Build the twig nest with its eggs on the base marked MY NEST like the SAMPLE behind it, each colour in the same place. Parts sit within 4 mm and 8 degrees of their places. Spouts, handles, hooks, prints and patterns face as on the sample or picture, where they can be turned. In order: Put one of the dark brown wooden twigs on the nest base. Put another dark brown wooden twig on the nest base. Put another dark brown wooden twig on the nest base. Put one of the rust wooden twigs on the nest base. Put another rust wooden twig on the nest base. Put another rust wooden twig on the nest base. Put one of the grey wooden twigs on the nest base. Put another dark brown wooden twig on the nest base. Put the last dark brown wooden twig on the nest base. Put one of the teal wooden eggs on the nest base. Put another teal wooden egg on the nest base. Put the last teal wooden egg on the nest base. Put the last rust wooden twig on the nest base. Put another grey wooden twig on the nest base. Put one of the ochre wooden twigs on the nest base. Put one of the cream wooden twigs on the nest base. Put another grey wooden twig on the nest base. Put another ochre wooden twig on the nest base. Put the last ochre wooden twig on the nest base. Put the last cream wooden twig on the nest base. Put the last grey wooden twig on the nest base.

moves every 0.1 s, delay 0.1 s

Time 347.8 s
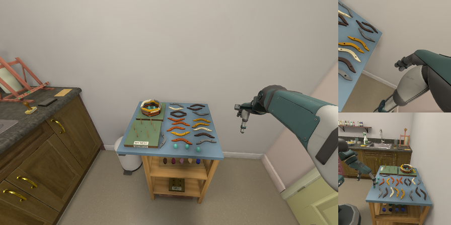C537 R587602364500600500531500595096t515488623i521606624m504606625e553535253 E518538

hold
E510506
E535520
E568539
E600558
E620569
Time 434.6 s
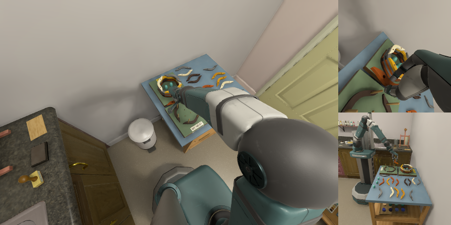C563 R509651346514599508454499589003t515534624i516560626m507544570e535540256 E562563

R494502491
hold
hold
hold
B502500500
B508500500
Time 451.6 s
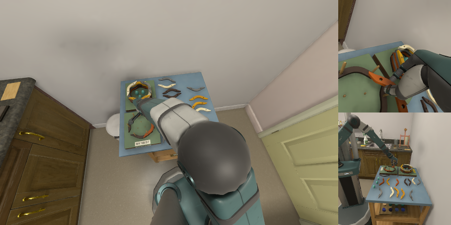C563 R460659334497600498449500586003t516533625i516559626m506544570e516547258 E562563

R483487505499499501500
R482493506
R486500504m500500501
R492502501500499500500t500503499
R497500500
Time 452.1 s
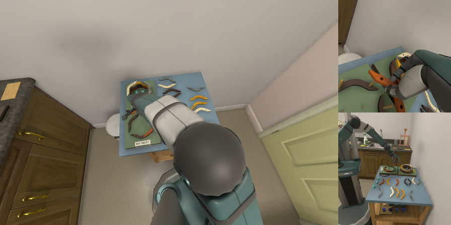C563 R453655336496600497448500586003t515533625i516559626m506544570e514548258 E562563

hold
Rt500504499
R500500500500501501500t500505499m500500499
R500502500500502502500
R501504500499503502500
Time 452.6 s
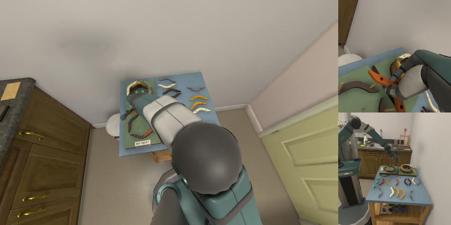C563 R452655336495600497449500586003t515533625i516559626m506544570e513549258 E562563

R501505500
R500505500
R500506500
R500507500t500504499
R500507500
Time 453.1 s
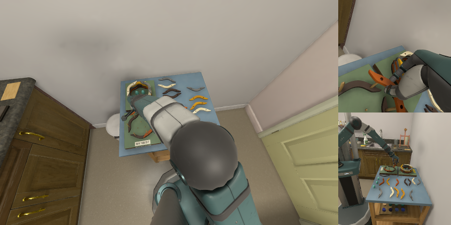C563 R452658336494600497450500587003t515533625i516559626m506544570e513550259 E562563

R500506500
hold
hold
hold
R500505499
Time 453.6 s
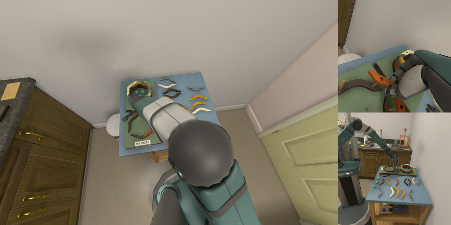C563 R452660336494600497450500587003t515533625i516559626m506544570e512551260 E562563

R500512499
R500519500
R500522500
R500519500
R500513500
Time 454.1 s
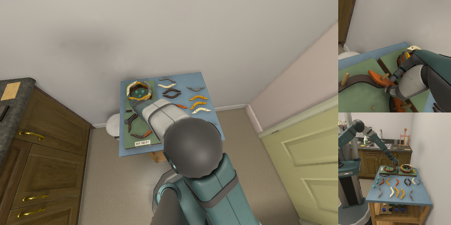C563 R452669336494600496450500587003t515533625i516559626m506544570e510555263 E562563

R501506500
R501502500
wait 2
Rt500503499i500497499
Rt500501500i500499500
Rt500499500i500501500
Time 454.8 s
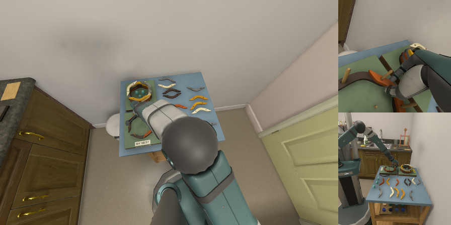C563 R452671336494600497450500587004t515533625i516559626m506544570e509557264 E562563

Rt500497500i500503500
Rt500495500i499505500
Rt500492499i499509499m500500502
Rt500495500i499506500
Rt500498500m500499503
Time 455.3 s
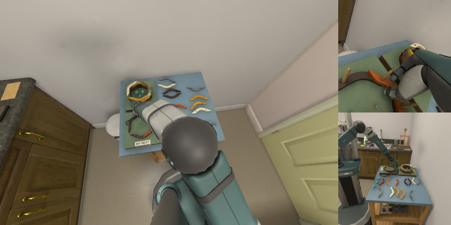C563 R452671336494600497450500587011t515528625i515564626m506544570e509556264 E562563

R500499499m500500502
R500495499m500500502
R500488500
R502477501500501500500
R506469503m500500501
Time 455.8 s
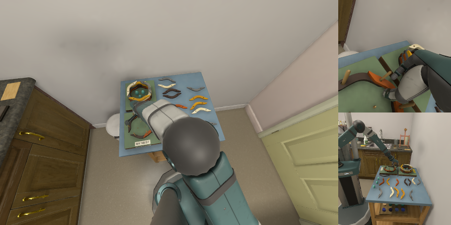C563 R452669336494600497450500587015t515526625i515568626m506544573e510555263 E562563

R517467509501500498500
R528471515502500497500
R538483519503501496500
R543494520503501495500
R545501520503500495500
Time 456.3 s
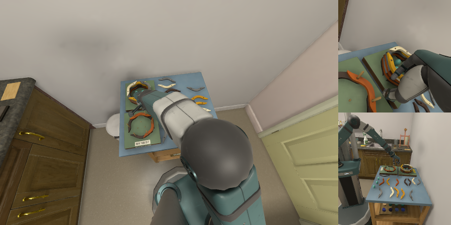C563 R463655342497600500452499588015t515526625i515568626m506543574e518548259 E562563

R546506518503500494500
R546510516503501495500
R547513515503501495500
R547516513503500494500
R546517511502500494500
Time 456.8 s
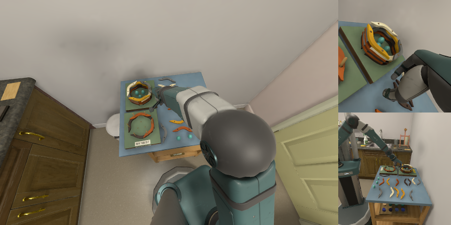C563 R488658351507600505453499588015t515526625i515568626m506543574e526548263 E562563

R542517509502501495500
R536516507502501496500
R526513504501500497500
R516508502501500498500
R507504501
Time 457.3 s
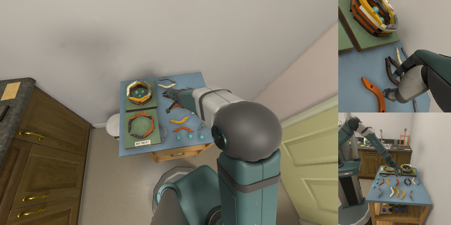C563 R508667356516598508453500588015t515526625i515568626m506543574e532551269 E562563

R503502500
hold
hold
R500504500
R500510500
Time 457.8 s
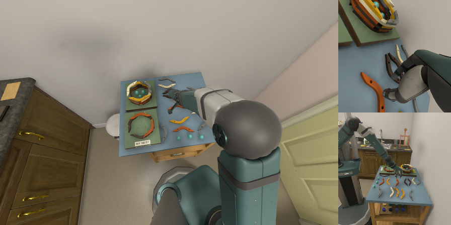C563 R510668356516598509454500589015t515526625i515568626m506543574e532551269 E562563

R500517501
R500521501
R500520500
R500515500
R500510500
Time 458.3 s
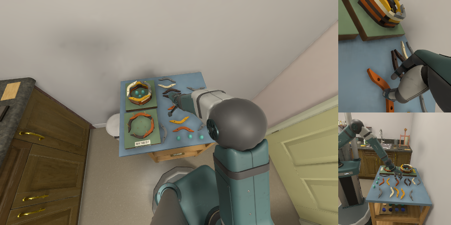C563 R510677356516598509454500589015t515526625i515568626m506543574e531556274 E562563

R500507499
hold
R500501500
hold
hold
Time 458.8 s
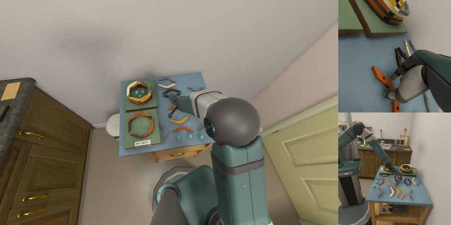C563 R510680356516598509453500589015t515526625i515568626m506543574e531558275 E562563

Rt500506500i501493500
hold
Rt500506500i501492500
Rt500506499i500494499
Rt501503499i501494498
Rt501504499i501494498m500500498
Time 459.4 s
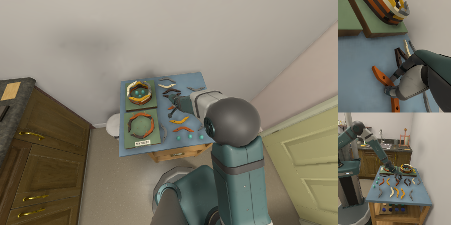C563 R510680356516598509454500589004t515533625i515560626m506544574e531558275 E562563

Rm500500497
Rt500503499i500496499
R500499500m500500497
R500494500
R501487499499498498500
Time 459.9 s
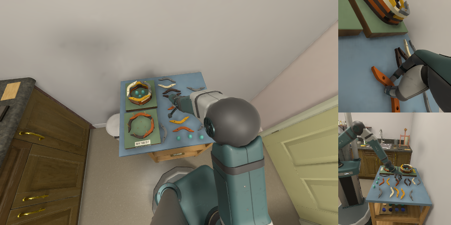C563 R510680356516598509453500589004t515532624i516559625m507544571e531558275 E562563

R503479496496492493500
R506474493492485487500
R509475490488477482500
R511479488485471480500
R512482486484468481500
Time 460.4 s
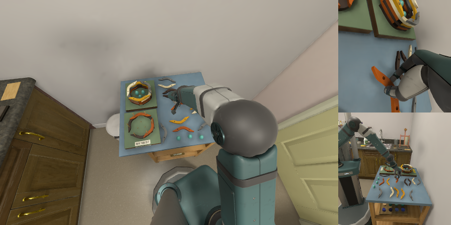C563 R513668352536593503434523571004t515532624i516558625m507544570e532552270 E562563

R512483485483467483500
R512484484482466485500
R513486484481465488500
R514487484481465490500
R514486483480465493500
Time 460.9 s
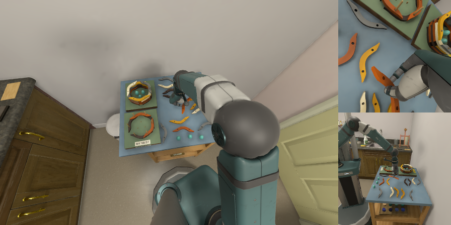C563 R521659344558581506419557509004t515532624i516558625m507544570e532551270 E562563

R514486483479465496500
R514486483478465498500
R514486483477466501500
R514486483477466504500
R514487483476467507500
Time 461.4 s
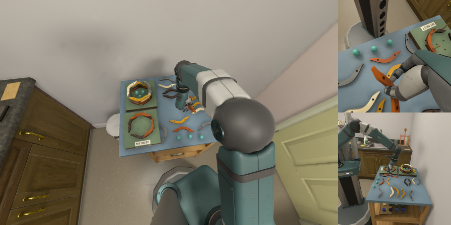C563 R528651336554583513438549438004t515532624i516558625m507544570e533554272 E562563

R514487483475469510500
R513488485477473512500
R511489487479477513500
R508492490484484510500
R504495494490490507500
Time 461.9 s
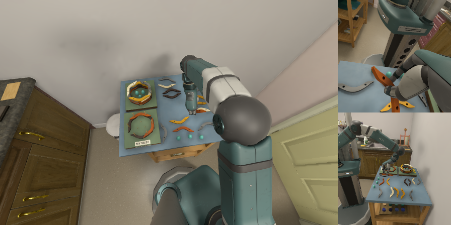C563 R535645327531595499475507403004t515532624i516558625m507544570e535557276 E562563

R501498497495495503500
hold
hold
hold
B500500496
B500500484
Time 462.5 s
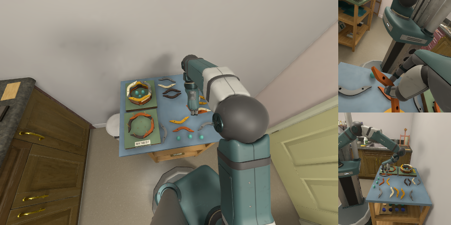C563 R535644326527596494481500402004t515532624i516558625m507544570e536559277 E562563

B500500467
R502500500 B500500450
B500500439
R502500500500500500500 B500500433
B500500434
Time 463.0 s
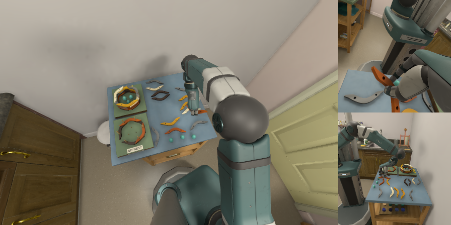C563 R535644326527596494481500402004t515532624i516558625m507544570e536559277 E562563

B500500438
B500500448
B500500463
R499499499 B500500480
B498500494
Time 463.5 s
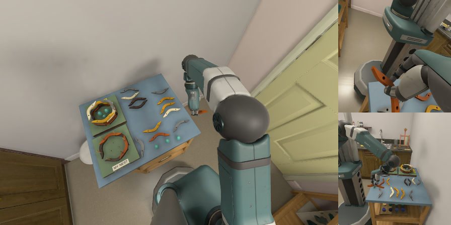C563 R535644326527596494481500402004t515532624i516558625m507544570e536559277 E562563

R498500500 B492500500
R498500500 B484500501
Rt501504499i500498499m500500499 B475500501
B467500501
B459500501
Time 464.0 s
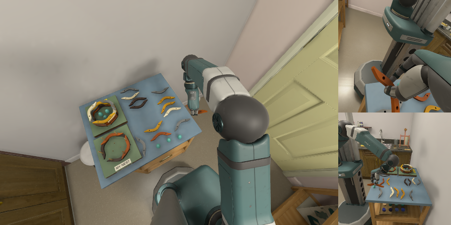C563 R535644326527596494481500402004t515532624i516559625m507544570e536559277 E562563

B452500500
B446500500
B441500500
B437500500
B433500500
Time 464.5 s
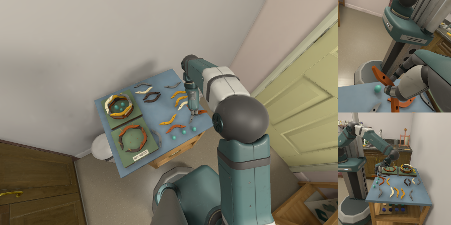C563 R535644326527596494481500402004t515533624i516559625m507544569e536559277 E562563

B431500501
B430500501
B429500501
B430500500
B431500500
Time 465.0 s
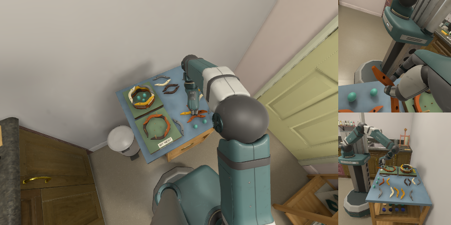C563 R535644326527596494481500402004t515533624i516559625m507544569e536559277 E562563

B435500500
B439500500
B444500500
B450500500
B456500501
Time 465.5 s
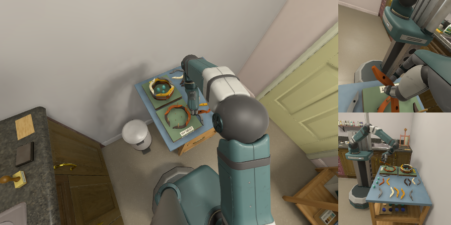C563 R535644326528596494481500402004t515533624i516559625m507544569e536559277 E562563

B463500501
B472500500
B480500500
B489500500
hold
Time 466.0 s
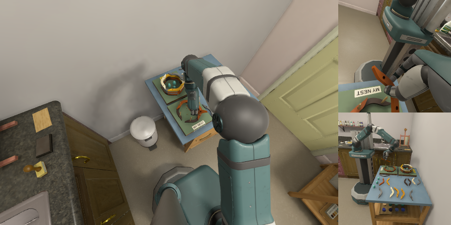C563 R535644326528596494481500402004t515533624i516559625m507544569e536559277 E562563

hold
R501506500 B500500500
R500512499
R500519500
R502523500
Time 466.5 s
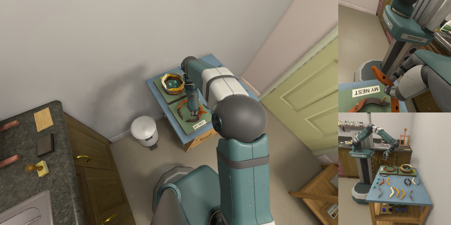C563 R535647326528596494481500402004t515533624i516559625m507544569e536560278 E562563

R502521500
R501515500
R501511499500501500500
R503508499
R504507499
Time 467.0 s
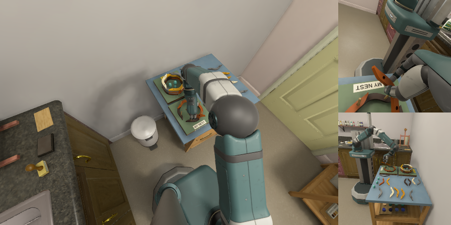C563 R536657326528596494480499402004t515533624i516559625m507544569e536564281 E562563

R504507499501501500500
R503508499
R502507499
hold
R500501500
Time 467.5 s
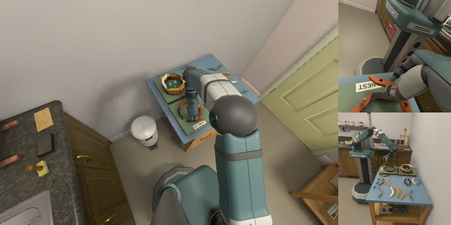C563 R537661325527596494479500402004t516533624i516559625m507544569e536565282 E562563

hold
hold
R500496500
R499491500
R495486501
